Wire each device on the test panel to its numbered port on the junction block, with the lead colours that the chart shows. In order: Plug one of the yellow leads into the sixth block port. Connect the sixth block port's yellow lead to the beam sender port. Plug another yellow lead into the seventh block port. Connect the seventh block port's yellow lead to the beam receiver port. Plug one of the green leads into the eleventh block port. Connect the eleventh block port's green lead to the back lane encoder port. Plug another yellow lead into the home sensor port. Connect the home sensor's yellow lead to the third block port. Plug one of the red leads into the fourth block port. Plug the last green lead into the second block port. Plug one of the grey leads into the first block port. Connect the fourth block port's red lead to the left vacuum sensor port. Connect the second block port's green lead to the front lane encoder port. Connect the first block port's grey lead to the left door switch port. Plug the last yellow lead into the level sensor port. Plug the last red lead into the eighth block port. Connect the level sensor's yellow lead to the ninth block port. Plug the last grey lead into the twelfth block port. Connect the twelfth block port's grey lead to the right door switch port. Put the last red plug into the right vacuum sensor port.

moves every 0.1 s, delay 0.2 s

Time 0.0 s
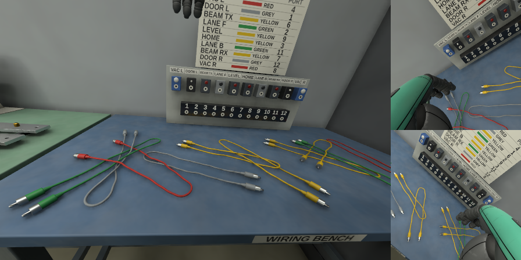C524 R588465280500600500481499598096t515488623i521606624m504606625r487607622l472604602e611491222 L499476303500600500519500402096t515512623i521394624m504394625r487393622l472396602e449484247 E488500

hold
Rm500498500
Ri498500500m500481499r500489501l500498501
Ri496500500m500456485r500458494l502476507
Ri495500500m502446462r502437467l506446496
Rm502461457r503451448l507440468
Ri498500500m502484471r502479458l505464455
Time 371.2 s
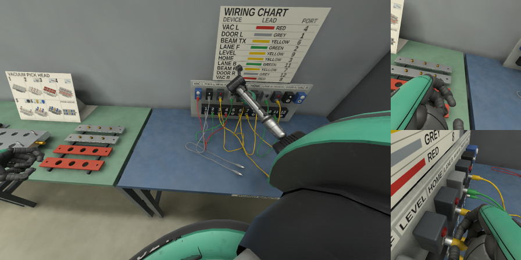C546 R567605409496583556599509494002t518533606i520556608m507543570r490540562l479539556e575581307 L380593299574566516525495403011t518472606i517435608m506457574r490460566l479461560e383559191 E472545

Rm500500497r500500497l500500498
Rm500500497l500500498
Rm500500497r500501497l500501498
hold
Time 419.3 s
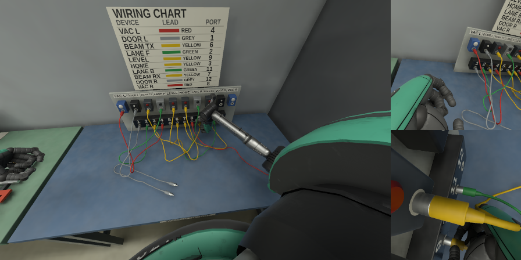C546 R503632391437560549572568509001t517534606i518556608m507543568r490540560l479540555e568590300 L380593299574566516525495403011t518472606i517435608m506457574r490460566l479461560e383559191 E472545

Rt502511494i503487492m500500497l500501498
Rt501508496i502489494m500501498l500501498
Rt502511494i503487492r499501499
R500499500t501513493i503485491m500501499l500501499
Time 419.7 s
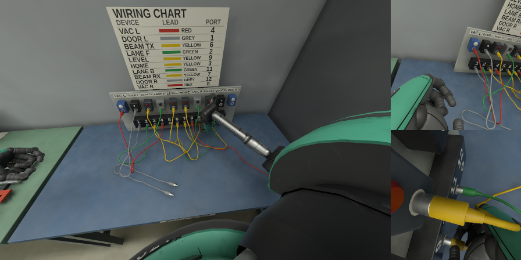C546 R504632391437560549572568509002t517534606i518556609m507544563r490541557l478541551e568590300 L380593299574566516525495403011t518472606i517435608m506457574r490460566l479461560e383559191 E472545

R501498501t502515492i504484490r499502499
R501497503t501511495i502487493m500501499
R500497506t501508496i502489494
R499497509t502510495i502487493
R498497511t502512494i501485491
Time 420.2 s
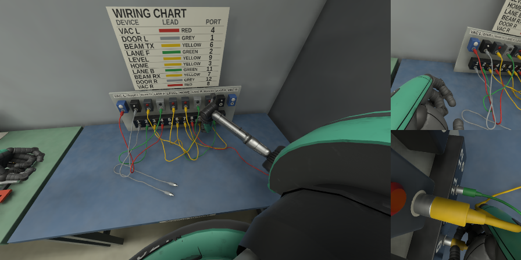C546 R504632391437561548573568509002t517534606i521556609m507545562r490543556l478542551e568590300 L380593299574566516525495403011t518472606i517435608m506457574r490460566l479461560e383559191 E472545

Rt503514493i503484490
R499499508t504515492i504482489m500500501
R500499504t504517490i504481487
R500500500t504518490i504480486
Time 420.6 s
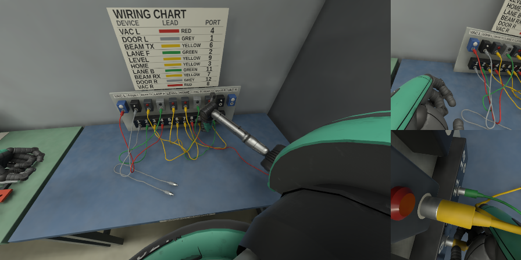C546 R504632393437561548573568509002t515534606i519557609m507545562r490543556l478542551e567590302 L379593299574566516525495403011t518472606i517435608m506457574r490460566l479461560e382559192 E472545

R500500500
Rt504518490
hold
hold
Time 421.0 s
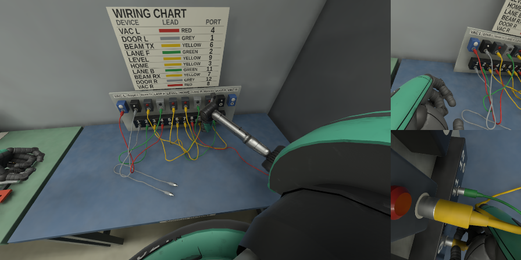C546 R504632392437560549572568509002t516534606i518556609m507545563r490543556l478542551e568590300 L380593299574566516525495403011t518472606i517435608m506457574r490460566l479461560e383559191 E472545

R500499501
hold
R500496504
R500494506
R499493509
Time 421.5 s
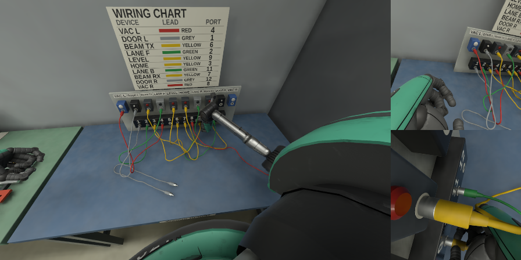C546 R504631392437561548572568509002t516534606i518556609m507545563r490543556l478542551e568590300 L380593299574566516525495403011t518472606i517435608m506457574r490460566l479461560e383559191 E472545

R499494511
R499494511
hold
R497495510
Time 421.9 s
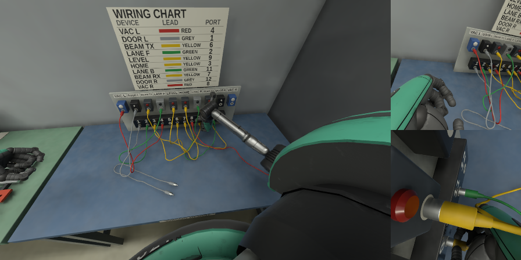C546 R504631393437561548573568508002t514535606i518557609m507545563r490543556l478542551e567590302 L380593299574566516525495403011t518472606i517435608m506457574r490460566l479461560e382559192 E472545

R497496509
R499497509
R501497509
R500499509
R499500509
R499501505
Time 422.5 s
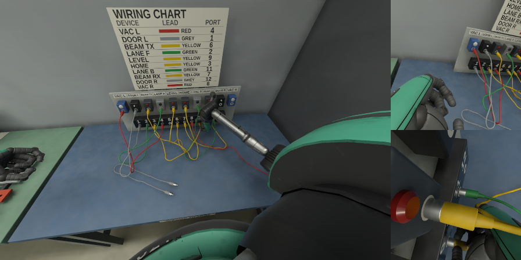C546 R504631393437561548573568508002t513535606i518557609m507545563r490543556l478542551e567590302 L379593299574566516525495403011t518472606i517435608m506457574r490460566l479461560e383559192 E472545

R500500502e504498501
R500500501
hold
hold
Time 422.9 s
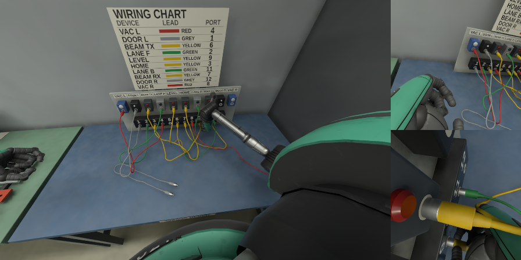C546 R504631392437560549572568509002t514535606i518557609m507545563r490543556l478542551e568589301 L380593299574566516525495403011t518472606i517435608m506457574r490460566l479461560e383559192 E472545

hold
Rt502509495i502489494
Rt499500500i500499500
Rt500499500i500501500
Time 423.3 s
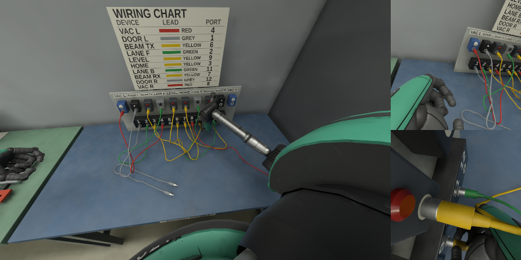C546 R504631392437560549572568509003t514534606i518558610m507545563r490543556l478542551e568589301 L380593299574566516525495403011t518472606i517435608m506457574r490460566l479461560e383559191 E472545

Rt500498500i500501500
Rt501498499i500502499
Rt501497500
Rt501492502i499509499m500499504r500499504l500499503
Rt502492501i499507499m500498507
Rt502497500m500498508r500498507l501498506
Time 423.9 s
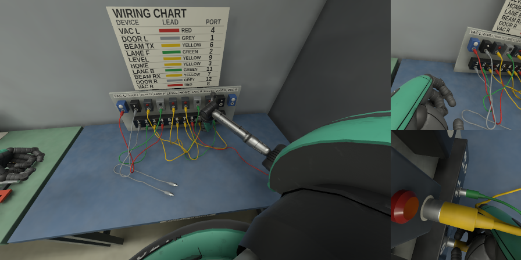C546 R504631393437560549572568509007t514530606i518560609m507545563r490543556l478542551e568589301 L380593299574566516525495403011t518472606i517435608m506457574r490460566l479461560e383559191 E472545

Rt502503499i500500499m499500506l500499503
Ri500499500m499500504r500501503l500500503
Rr500500502l500500502
R501499499m500500503r500500502
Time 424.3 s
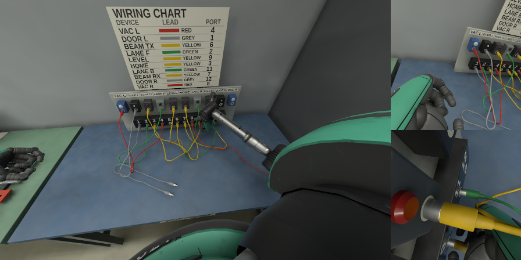C546 R504631393437560549572568509013t517527606i517566608m506543571r490541563l478540556e568589301 L380593299574566516525495403011t518472606i517435608m506457574r490460566l479461560e383559191 E472545

R504496496m500501503
R510491490m500501503r500499501l501500501
R516486480m500500501
R520483472500498500500m500500499
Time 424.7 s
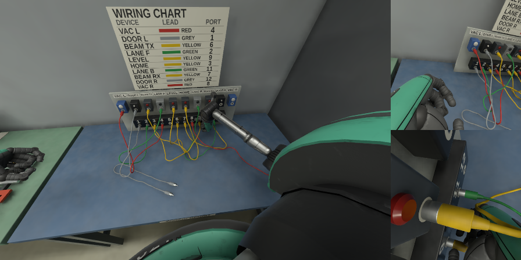C546 R505630391437560549572568509011t517528606i517566608m506543575r490541565l478540558e571589299 L380593299574566516525495403011t518472606i517435608m506457574r490460566l479461560e383559191 E472545

R520484467500495499500m500500499l500499501
R517488465500490498500e538488482
R512493465500483497500
R508496466501477496500
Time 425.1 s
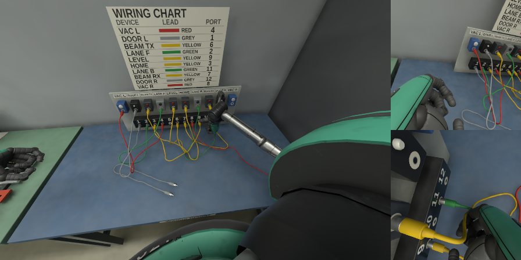C546 R513624379435561546573568513011t517528606i517566608m506543574r490540566l478539559e585587292 L379593299574566516525495403011t518472606i517435608m506457574r490460566l479461560e383559191 E472545

R506498466501473496500
R505499465502472496500
R505500465502472497500e532469489
R504499467502472497500
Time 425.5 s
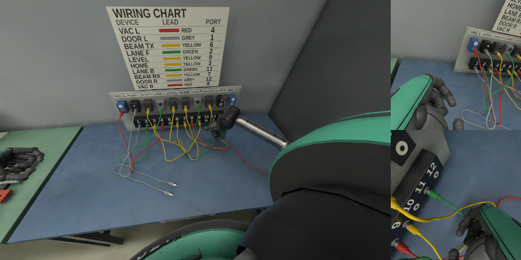C546 R516622364427564524568563537011t517528606i517566608m506543574r490540566l478539560e599578286 L380593299574566516525495403011t518472606i517435608m506457574r490460566l479461560e383559191 E472545

R503498469503472497500
R500495474503472497500
R497493480503472497500
R494490487504473498500e507474509
